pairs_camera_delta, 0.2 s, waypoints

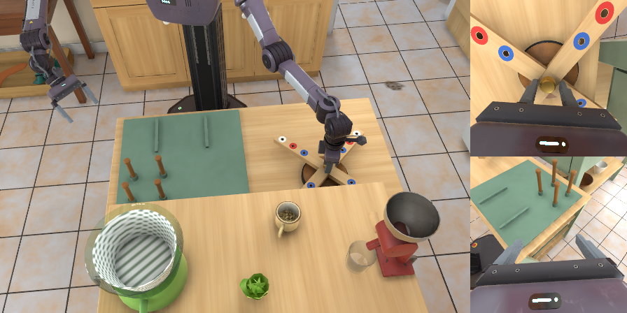R -560 -171 1461, 57 76 31, -58 64 -50, 110. L 329 27 1407, 4 57 82, -17 81 -56, 44. Camera 1268, -3 -58 -82

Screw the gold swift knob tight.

R: position x=-1 y=+0 z=+0 rotation rx=+0.0 ry=+0.2 rz=+0.2 | L: position x=+0 y=+0 z=+1 rotation rx=+0.0 ry=+0.1 rz=+0.0 grip=-40
